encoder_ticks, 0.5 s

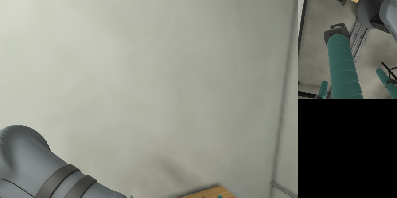R joints -53 -33 7 58 -65 154 21, 176 389 352, 0 0 -100, 0 -100 0, 128. Torso joints 679. Base. Head 9 8. Camera 32 183 754, 98 15 -14, 15 -99 0
1449,1673,2125,2711,1309,3795,2284,128,679,0,0,2048,2149,2137

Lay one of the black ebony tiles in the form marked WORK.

1449,1674,2127,2709,1310,3796,2282,128,679,63,-120,2157,2149,2138
